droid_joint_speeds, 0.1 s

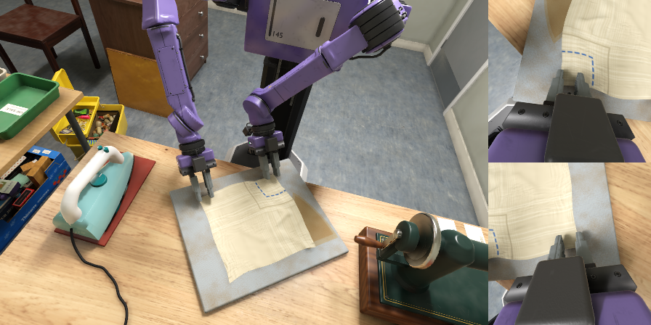R joints 114 22 24 93 -38 4 -19, 615 -138 798, 50 41 -77, 63 -78 0, 24. L joints 111 -12 42 96 -76 -82 170, 482 29 798, 50 40 -77, 62 -78 0, 24. Torso joints 715. Camera 1010 14 1464, -63 -9 -77, -25 97 9

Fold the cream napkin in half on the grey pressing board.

[-0.10, 0.00, 0.07, -0.13, -0.01, -0.06, 0.00, 0.74, -0.07, -0.04, -0.01, -0.11, 0.00, 0.01, -0.04, 0.74, 0.000]
